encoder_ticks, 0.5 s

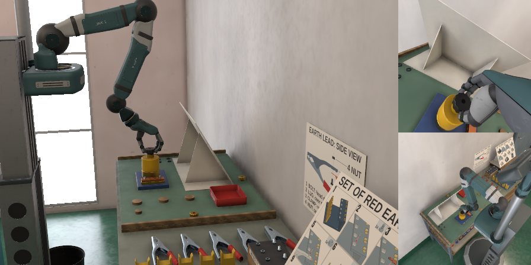R joints -4 68 137 -64 18, 391 47 141, 4 19 -98, 98 -18 0, 31, tips 2 25 122, 26 69 125, 7 73 125. Torso joints 903. Base. Camera 237 -1801 685, 18 95 -25, 98 -19 -1
2005,2824,3612,1316,2254,31,2,25,122,26,69,125,7,73,125,903,0,0,2048

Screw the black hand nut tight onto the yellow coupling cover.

2015,2835,3616,1293,2322,17,24,60,110,21,52,120,5,53,118,903,0,0,2048
